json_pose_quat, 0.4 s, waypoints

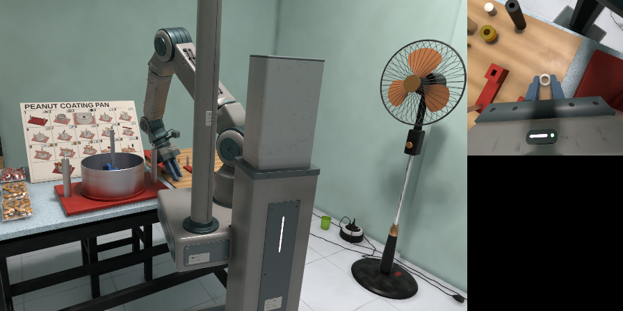R 407 110 25, -38 -37 -85, -70 71 0, 21. Base. Camera -785 360 489, 89 -36 -29, -35 -93 7
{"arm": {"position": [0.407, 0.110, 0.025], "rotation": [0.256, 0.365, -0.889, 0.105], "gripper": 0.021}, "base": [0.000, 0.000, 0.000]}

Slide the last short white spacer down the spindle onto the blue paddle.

{"arm": {"position": [0.408, 0.110, 0.180], "rotation": [0.255, 0.365, -0.889, 0.105], "gripper": 0.001}}
